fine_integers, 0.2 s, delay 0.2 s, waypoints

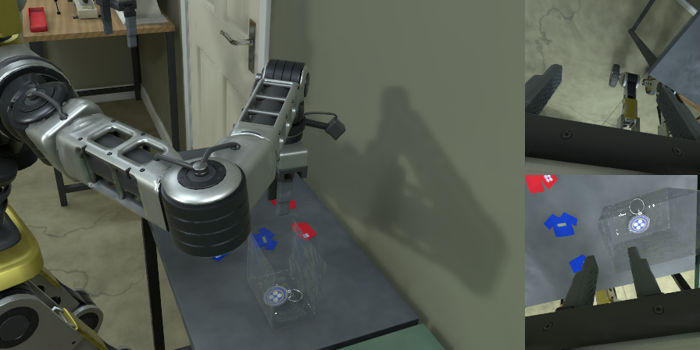R 336 -370 172, 0 0 -100, -38 -93 0, 36. L 413 299 261, 0 0 -100, 0 -100 0, 110. Base. Camera -170 -888 672, 57 63 -53, 76 -65 4
33613,-36965,17202,30788,-6021,22,3595,41341,29897,26119,-31406,-20,-14,11000,0,0,0

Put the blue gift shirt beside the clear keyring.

37702,-30531,12538,30944,-5584,-36,3595,41377,29861,26073,-31411,-21,-15,11000,-32,-1,-2
